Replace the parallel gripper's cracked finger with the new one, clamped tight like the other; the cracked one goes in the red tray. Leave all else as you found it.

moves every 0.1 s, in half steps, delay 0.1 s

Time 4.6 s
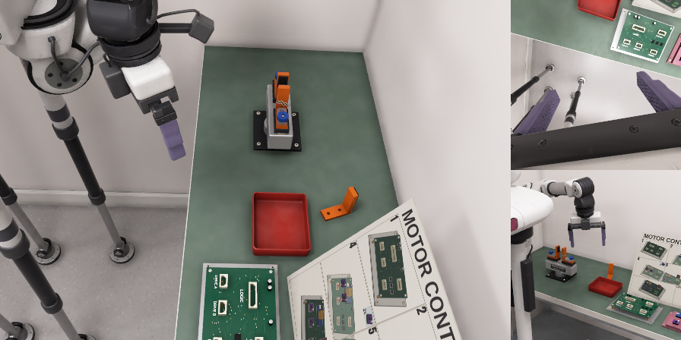C553 R475616351514599495548489413110e493583437

hold
B496497500
B486490500
B473481500
B461473500
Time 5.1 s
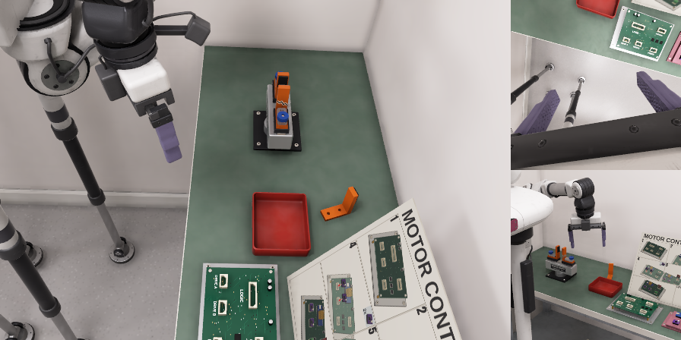C553 R474616350513599495548489413110e491583435

B453467500
B450465499
B453467499
B461472500
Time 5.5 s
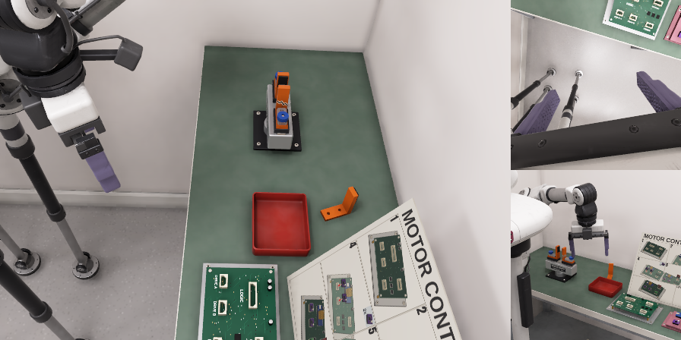C553 R454616335514599495548489413110e474583423

B473480500
B487490500
hold
hold
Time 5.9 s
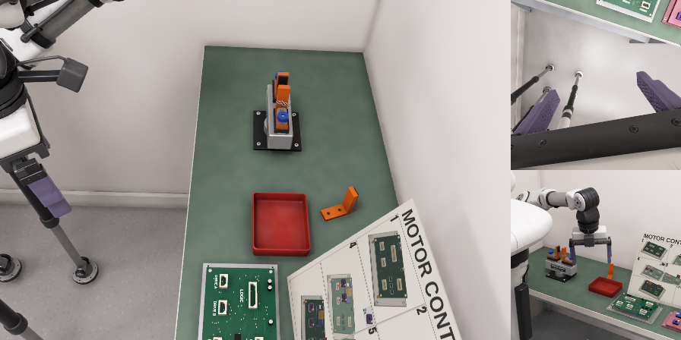C553 R444615328514599496548489413110e461583414

hold
hold
hold
hold
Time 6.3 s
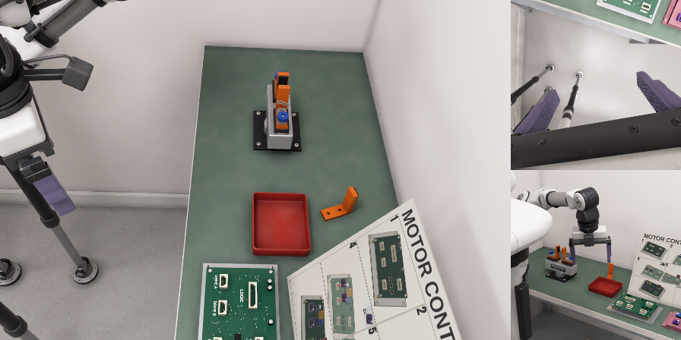C553 R444616328514599495548489413110e462583414

R515504515500506500500
R533508532502514500500
R554512554506540501500e495548554
R567514566510568500490e473534573
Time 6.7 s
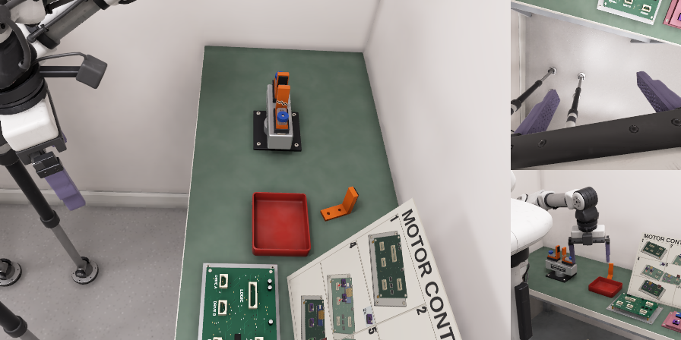C553 R449617332513599495542490410110e462587417

R572514569513588501500e452516582
R567512567512596499476e453514569
R562510560512598499500e457510558
R559512557510598500469e463510547
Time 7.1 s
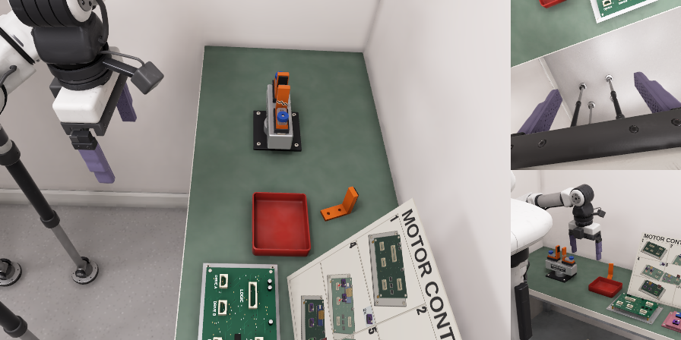C553 R463619346511599496483498401096e455592431

R556510553510598500500e466508540
R552510552511600502485e471510535
R552510550510600500500e473504526
R551510548508598500487e472500524
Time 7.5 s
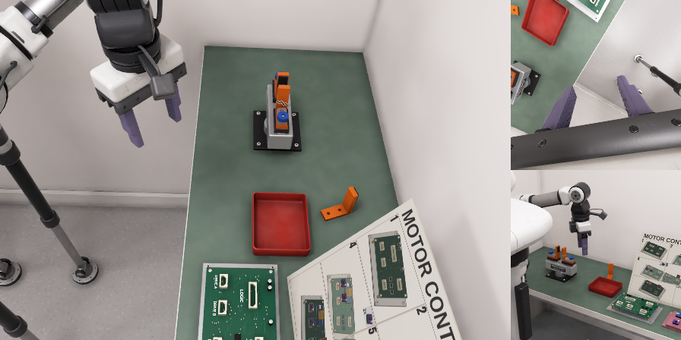C553 R474622357508600497425504434059e449594440

R549510549508598500500e474498520
R549510549508598500490e479500517
R549510549507600503500e481498514
R551510548507600503497e488502511
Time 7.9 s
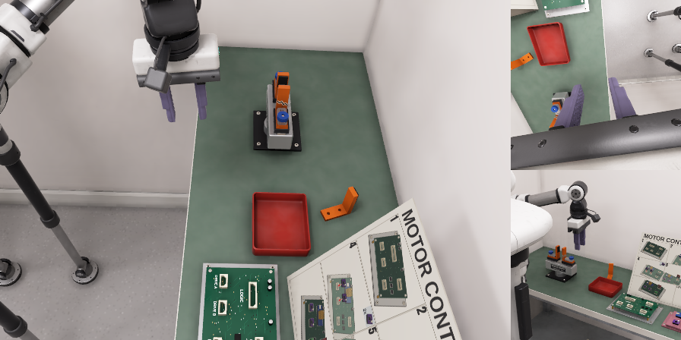C553 R483623365507600498401507488036e444595444

R551512548506600501500e488500509
R552514550504598501500e493506508
R552514552505598503500e493502506
R556514553505598503500e503510503
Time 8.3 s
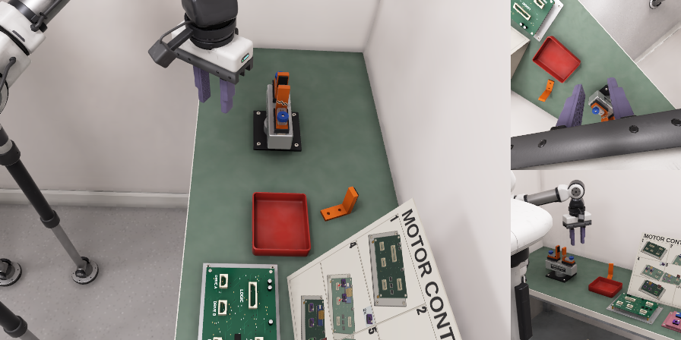C553 R493626375504600498416504553033e441595446

R561518557504600501500e502506502
R564522562502600502500e506512501
R570526569502596502500e504506499
R575530572500586502500e515516495
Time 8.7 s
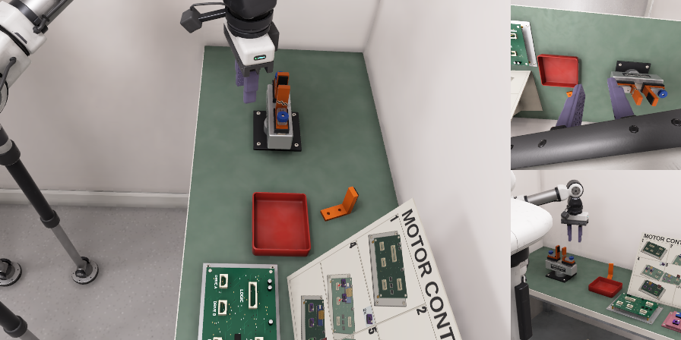C553 R505629386501600499468501595033e442597447

R569534567500558502500
R559536555500526500500
R543532540
R528524525502500498500
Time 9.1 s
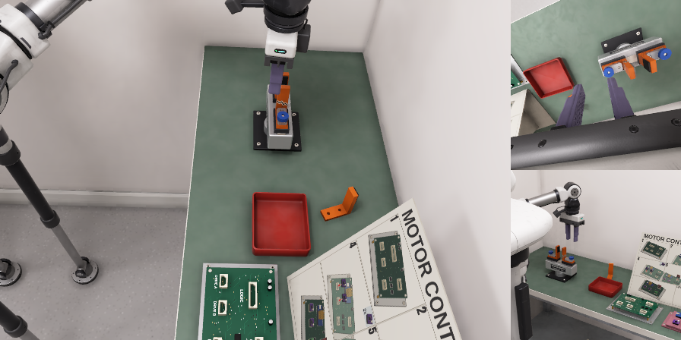C553 R520637401500600499510501599033e445601446

R513514512
hold
hold
hold
R505516503500506500500
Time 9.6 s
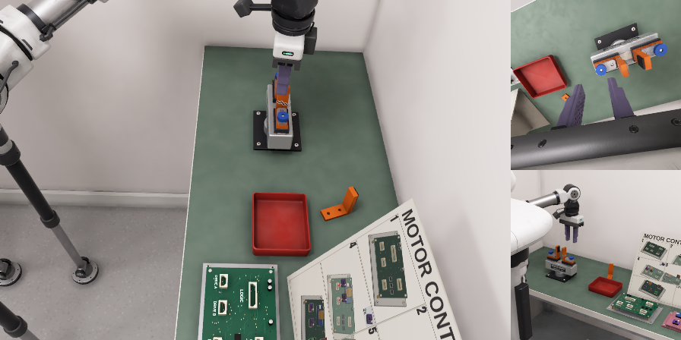C553 R523639403500600500510500599033e446603446

R512536508500514500500
R516556509500522500500
R517564511500524500500
R509562506500516500500
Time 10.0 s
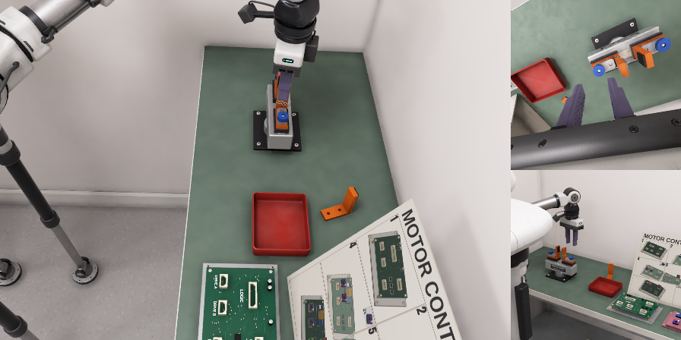C553 R525645404500600500518500598033e447606446

R505556503
R500550500
R500548500
R498542500
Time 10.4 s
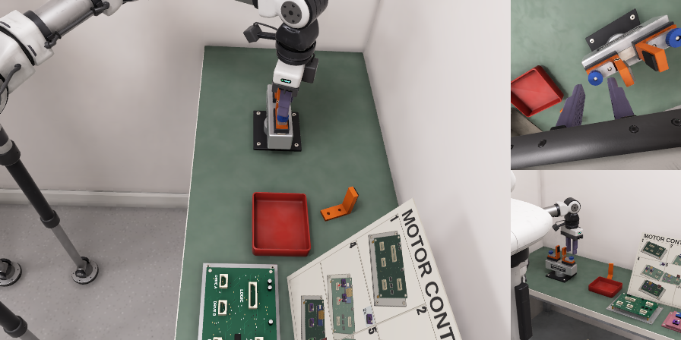C553 R526657405500600500525500597033e447613447

R500534500
R500518500
R500506500
hold
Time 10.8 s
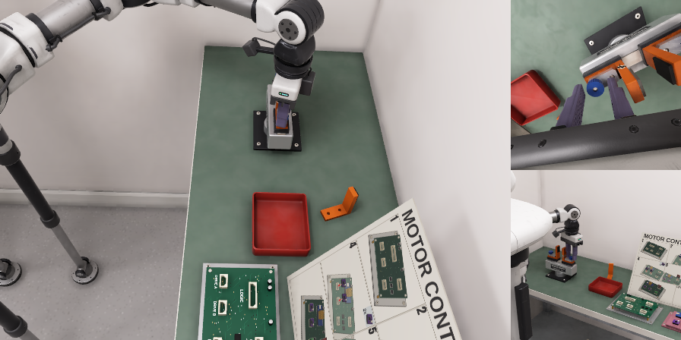C553 R526664405500600500525500597033e447616448

R500500500500500500480
hold
hold
hold
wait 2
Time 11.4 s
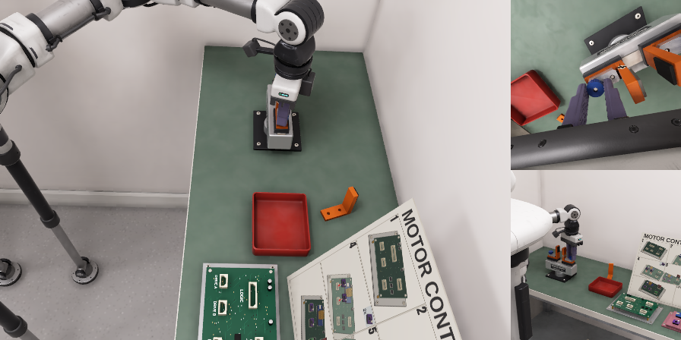C553 R526664405500600500525500597023e447616448

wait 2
R500500500500500500490
R500500500500496500500
R500500500500478500500
R500500500500454500500
R500500500500422500500
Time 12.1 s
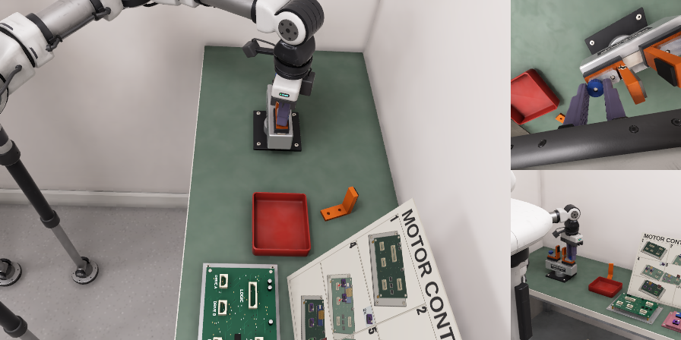C553 R526664405500600500523500597021e447616448

R500500500500396500500
R500500500502382500500
R500500500502380500500
R500500500500380500500
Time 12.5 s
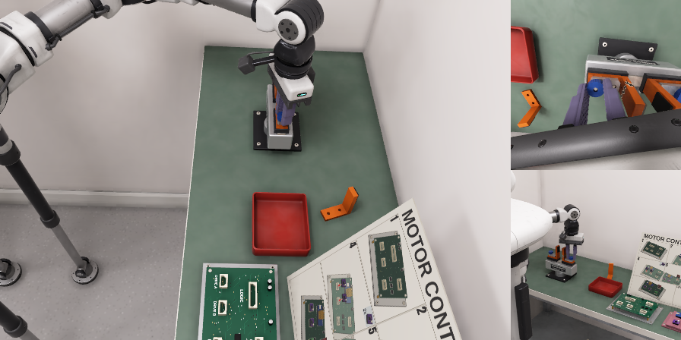C553 R526664405500600500457500590021e447614448

R500500500500380500500
R500500498500380500500
R502500498500380500500
R502500498500380500500
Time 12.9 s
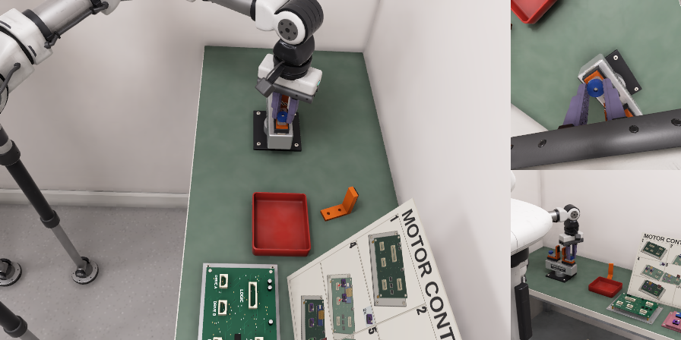C553 R526664405500600500404500529021e446611448

R502500498500380500500
R502500498500380500500
R502500500502380500500e500490498
R502500500502380500500
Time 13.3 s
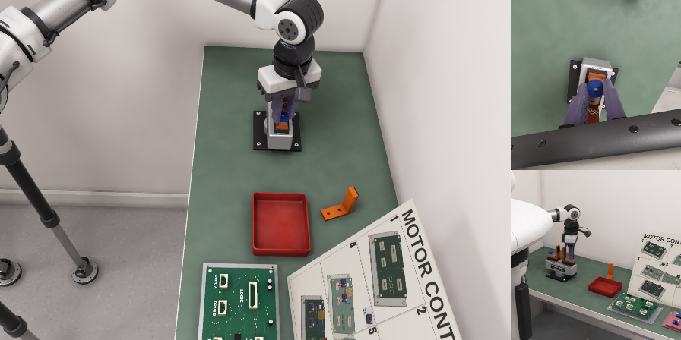C553 R526664405500600500414500449021e446608448

R504500499502380498500
R504500499502380498500
R504500499502380498500
R504500499502380500500
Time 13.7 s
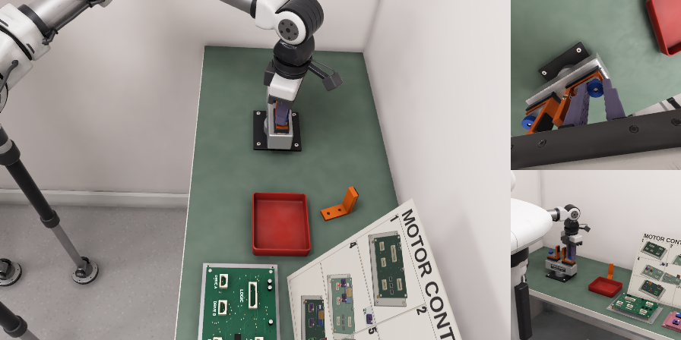C553 R526664405500600500480500402021e446606447

R504500501502380500500
R504500501502380500500
R502500502502378500500
R502500502502378500500
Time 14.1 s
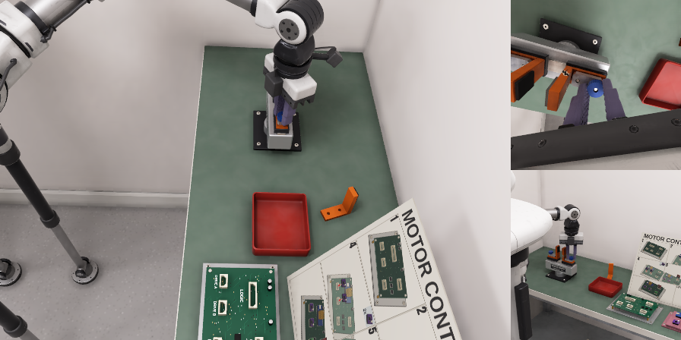C553 R526664405500600499559500419021e445602446

R502500502502380500500
R502500502502380500500
R502500502502382500500e500482492
R502500502502392500500e502508502
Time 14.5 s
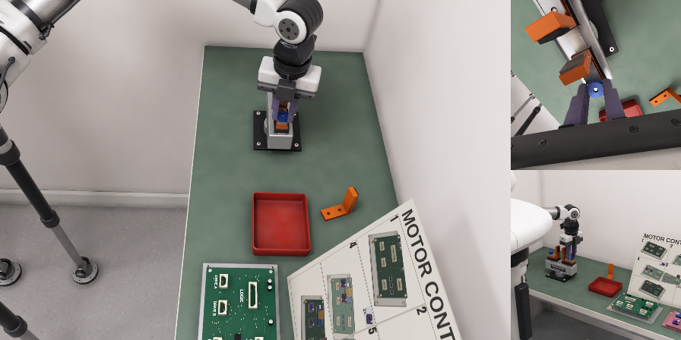C553 R526664405500600499599500489021e444597445

R502500502502408502510
R502500502502428500500
R502500502502452500500
R502500502500494500500
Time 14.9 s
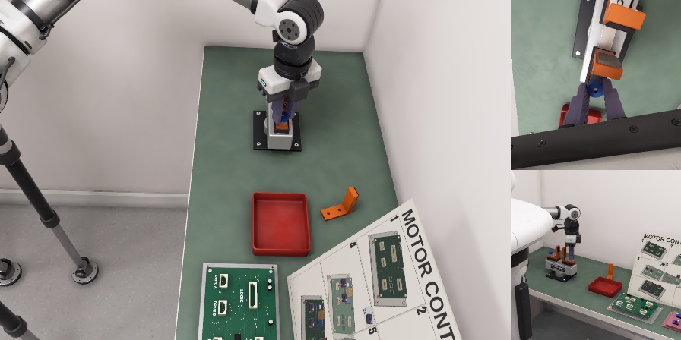C553 R526664405500600500586500552021e445596444

R502500502500536500500
R500500500500578500500
R498500500500604500500
R500500500500618500500
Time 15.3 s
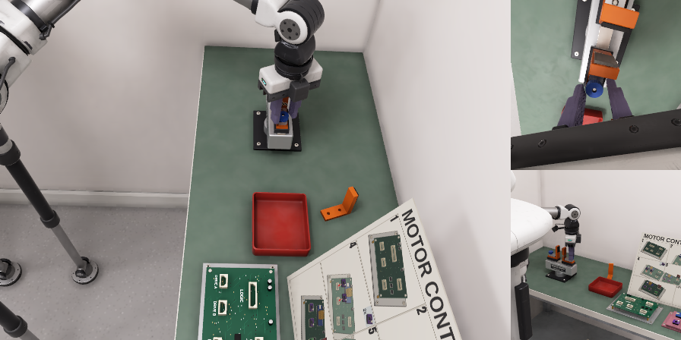C553 R526664405500600500593500536031e445597445

R500500500500620500500
R500500500500620500500
R500500500500620500500
R500502500500620500500
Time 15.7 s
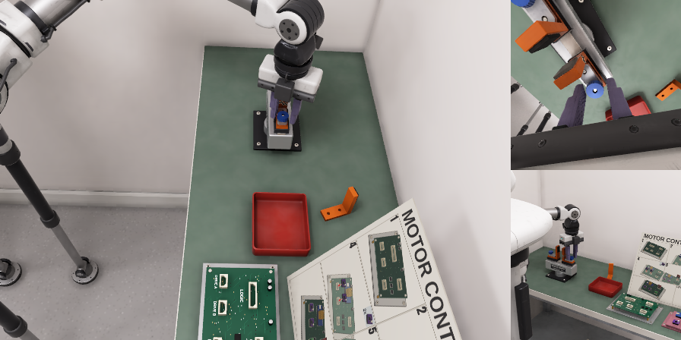C553 R526664405500600500590500457031e445602446

R500500500498620500500
R500500500498620500500
R500500500500620500500
R500500500500620500500
